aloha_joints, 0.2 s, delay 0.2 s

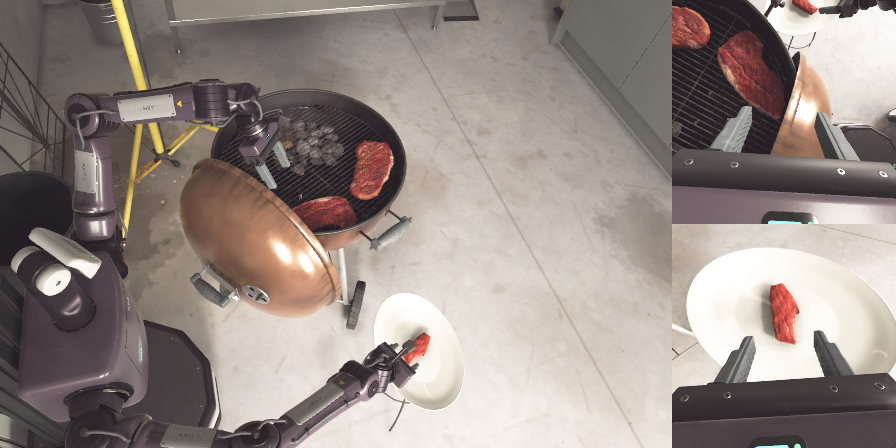R joints 100 24 -125 60 -22 9 -67, 781 -136 485, 62 33 -71, 47 -88 0, 64. L joints -10 143 34 85 -66 60 101, 516 263 856, 34 -32 -88, -58 -81 7, 70. Torso joints 245. Camera 361 -524 1788, 22 53 -82, 96 -27 9
[-0.173, 2.501, 0.596, 1.482, -1.155, 1.039, 1.760, 0.64, 1.739, 0.419, -2.186, 1.043, -0.376, 0.163, -1.171, 0.59, 0.245]

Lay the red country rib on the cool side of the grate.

[-0.176, 2.507, 0.597, 1.474, -1.161, 1.044, 1.755, 0.64, 1.741, 0.417, -2.184, 1.041, -0.379, 0.165, -1.171, 0.59, 0.235]
